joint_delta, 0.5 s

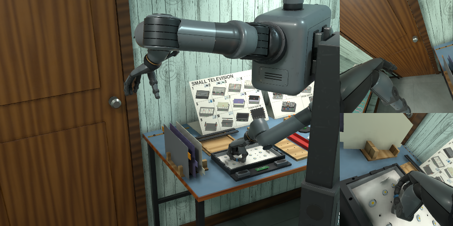R joints -28 8 -25 81 -47 -26 66, 334 -186 9, 1 1 -100, 98 -18 0, 0, tips 17 33 106, 25 54 108, 6 44 66, -13 42 59. L joints 84 86 -88 118 -116 54 -117, 528 199 437, 0 1 -100, -100 0 0, 96, tips 17 13 122, 29 -106 123, 6 -107 125, -18 -107 121. Torso joints 901. Base. Camera -432 1309 968, 56 -73 -39, -81 -59 -5

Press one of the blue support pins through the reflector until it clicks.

R502530472513504478530500t501505500i500496499m500500501r500500501 L501502501502502500499500 B500500500
